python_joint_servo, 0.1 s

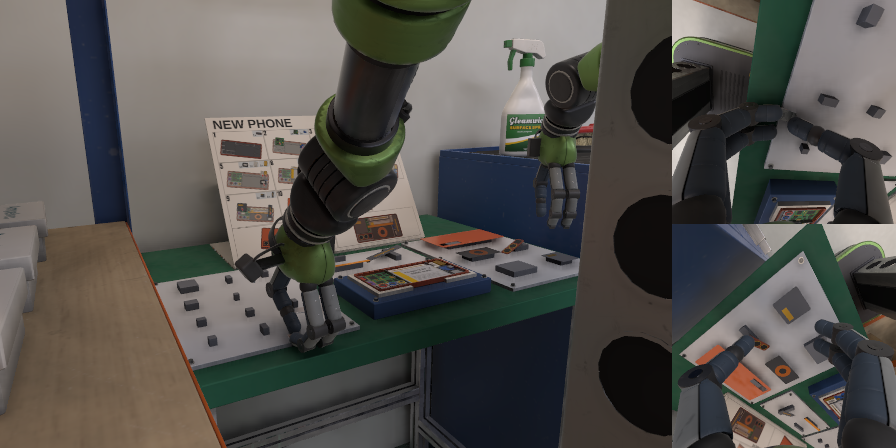R joints 13 -32 109 -17 -40 -153, 296 -292 86, 0 0 -100, -86 50 0, 66, tips 0 -42 145, 12 41 147, -12 41 147. L joints -18 -38 93 -63 -23 -99, 228 221 -1, 12 2 -99, 98 18 12, 7, tips 0 12 129, 12 -10 130, -12 -14 130. Torso joints 824. Base. Camera -282 428 271, 87 -44 -23, -46 -89 -2
right.servo_j([0.227, -0.557, 1.904, -0.299, -0.693, -2.676])
right.gripper.move(0.066)
right.move_thumb(0.000, -0.042, 0.145)
right.move_index(0.012, 0.041, 0.147)
right.move_middle(-0.012, 0.041, 0.147)
left.servo_j([-0.314, -0.666, 1.615, -1.097, -0.401, -1.724])
left.gripper.move(0.007)
left.move_thumb(0.000, 0.012, 0.129)
left.move_index(0.012, -0.010, 0.130)
left.move_middle(-0.012, -0.014, 0.130)
torso.move(0.824)
base.move(0.000, 0.000, 0.000)

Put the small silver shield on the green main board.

right.move_index(0.012, 0.042, 0.147)
left.servo_j([-0.313, -0.675, 1.638, -1.070, -0.408, -1.754])
left.gripper.move(0.004)
left.move_thumb(0.000, 0.011, 0.128)
left.move_index(0.012, -0.009, 0.130)
left.move_middle(-0.012, -0.012, 0.130)
